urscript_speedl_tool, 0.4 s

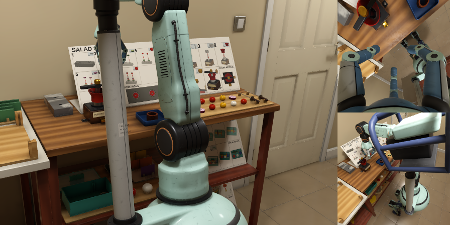R -210 331 1318, 0 100 1, 73 0 -69, 69, tips 0 -43 147, 37 21 146, -37 21 146. Base. Camera 600, 1 37 93, 100 -4 0

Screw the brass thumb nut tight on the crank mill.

speedl(in_tool([0.000, 0.004, -0.002, 0.00, 0.00, 0.00]), a=5)
rq_move(131)
set_thumb([0.000, 0.000, 0.000])
set_index([0.000, 0.000, 0.000])
set_middle([0.000, 0.000, 0.000])
set_base([0.000, 0.000, 0.000])
